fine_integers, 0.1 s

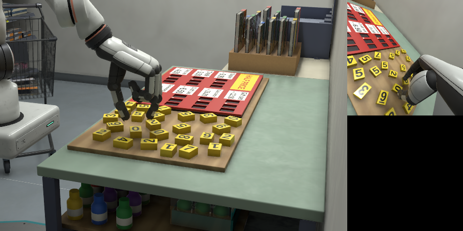R 574 -162 933, 4 1 -100, 92 39 4, 21, tips 22 36 177, 22 95 178, 9 62 106, -14 57 94, -30 56 85. Base. Camera 949 -1244 1319, -24 91 -33, 96 26 2
57450,-16214,93291,17282,25946,457,2093,2154,3639,17666,2153,9541,17814,884,6183,10562,-1412,5723,9381,-3031,5561,8487,0,0,0

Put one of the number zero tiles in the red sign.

57126,-16288,92898,17290,25943,468,2117,2191,3686,17686,2106,9607,17818,872,6170,10560,-1416,5727,9391,-3035,5573,8516,-10,-4,0
